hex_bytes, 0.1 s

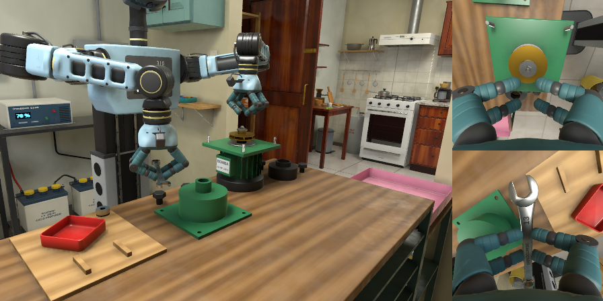R -143 253 678, 1 100 1, -96 1 -27, 8, tips 19 -13 108, 19 11 108, -19 12 108, -19 -11 108. L 69 153 1006, 0 100 0, -73 1 68, 18, tips 18 17 109, 19 -17 109, -19 -17 109, -19 17 109. Base. Camera 1253, 1 25 97, 100 -3 0

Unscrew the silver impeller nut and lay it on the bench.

93687D8597FA802A1BFFF800800800800800800800800800800800800800800800800800800D74800800800800800800800800800800800800800800800
